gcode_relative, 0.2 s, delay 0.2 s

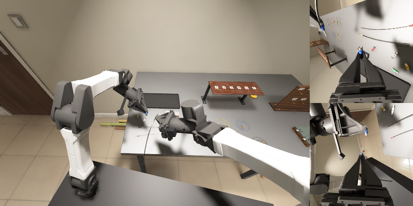R 360 74 222, 13 90 -42, -27 -38 -88, 4. L 420 149 169, 5 -72 -69, -18 68 -71, 9. Camera 30 16 704, 64 14 -75, 21 -98 0

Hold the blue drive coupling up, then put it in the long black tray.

T1 G91 G1 X-5.0 Y17.8 Z-16.0 A5.4 B-3.1 C5.3 S1.7
T2 G91 G1 X0.0 Y0.0 Z0.0 A0.0 B0.0 C0.0 S6.2
